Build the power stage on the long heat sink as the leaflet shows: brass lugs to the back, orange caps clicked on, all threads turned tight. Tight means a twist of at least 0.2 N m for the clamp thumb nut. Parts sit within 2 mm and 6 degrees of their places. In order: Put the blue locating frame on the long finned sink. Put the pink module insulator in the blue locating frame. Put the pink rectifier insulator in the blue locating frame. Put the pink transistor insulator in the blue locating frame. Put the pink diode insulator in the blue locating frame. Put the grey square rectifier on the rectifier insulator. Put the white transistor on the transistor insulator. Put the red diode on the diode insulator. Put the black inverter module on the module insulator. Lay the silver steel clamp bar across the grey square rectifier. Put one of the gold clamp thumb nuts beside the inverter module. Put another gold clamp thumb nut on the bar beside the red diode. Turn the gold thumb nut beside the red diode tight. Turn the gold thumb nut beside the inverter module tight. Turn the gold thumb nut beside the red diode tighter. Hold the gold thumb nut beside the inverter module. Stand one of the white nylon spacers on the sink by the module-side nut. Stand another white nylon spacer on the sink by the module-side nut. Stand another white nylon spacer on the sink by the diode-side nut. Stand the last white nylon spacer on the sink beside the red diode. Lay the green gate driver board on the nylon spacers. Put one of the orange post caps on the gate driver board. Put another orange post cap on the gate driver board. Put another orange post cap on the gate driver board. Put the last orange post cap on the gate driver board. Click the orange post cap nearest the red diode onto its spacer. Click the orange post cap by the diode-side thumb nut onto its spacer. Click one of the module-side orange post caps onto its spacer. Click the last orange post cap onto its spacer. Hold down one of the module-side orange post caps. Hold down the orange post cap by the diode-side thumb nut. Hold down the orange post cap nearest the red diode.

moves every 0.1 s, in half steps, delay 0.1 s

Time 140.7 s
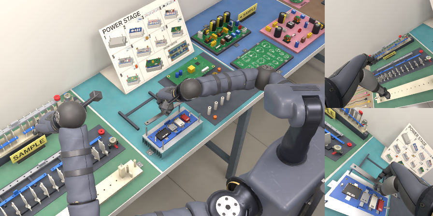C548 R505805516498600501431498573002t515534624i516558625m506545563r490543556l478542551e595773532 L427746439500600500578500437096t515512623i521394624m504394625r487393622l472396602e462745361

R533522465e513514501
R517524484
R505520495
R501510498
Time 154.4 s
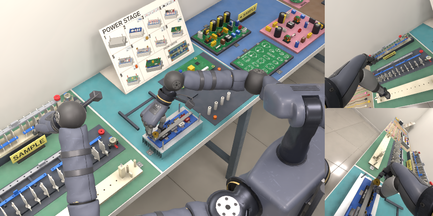C548 R494811495500600500427500431009t517530624i516563626m507545563r490543556l478542551e587774527 L427746439500600500578500437096t515512623i521394624m504394625r487393622l472396602e462745361

R500508500
R500504500
hold
hold
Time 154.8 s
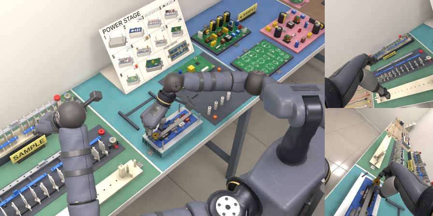C548 R494813495500600500428500430009t517530624i516563626m507545563r490543556l478542551e587775527 L427746439500600500578500437096t515512623i521394624m504394625r487393622l472396602e462745361

R502502501500536500500
R502502501500570500500
R502502501500584500500
R502502501500584500500
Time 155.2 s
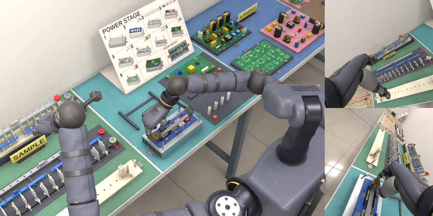C548 R495814495500600500410500457009t516530624i516563626m507545563r490543556l478542551e591774530 L427746439500600500578500437096t515512623i521394624m504394625r487393622l472396602e462745361

R502502501500584500500
R502502501500582500500
R502502500500582500500
R502500500500578500500
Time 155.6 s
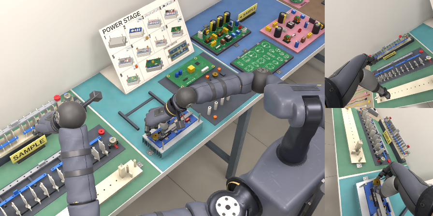C548 R495814495500600500401500515009t516530624i516563626m507545563r490543556l478542551e590775528 L427746439500600500578500437096t515512623i521394624m504394625r487393622l472396602e462745361

R500500502500550500500
R500500500500520500500
hold
hold
